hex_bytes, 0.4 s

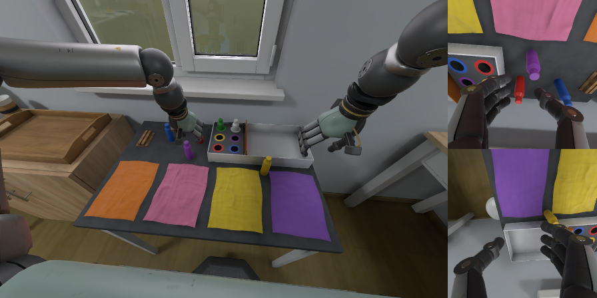R 282 340 311, 1 98 17, -100 0 9, 62, tips 0 -41 145, 23 39 146, 0 39 146, -23 39 146. L -136 426 459, 4 94 34, -100 1 10, 39, tips 0 29 145, 23 -27 146, 0 -28 147, -23 -28 147. Base. Head 5 48. Camera 571, 0 75 67, 100 0 0

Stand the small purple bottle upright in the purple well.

7FF8058008008008008008008008008008008008008008008008008008E790380B800800800AF8800800800800800800800800800800800800800800800800800
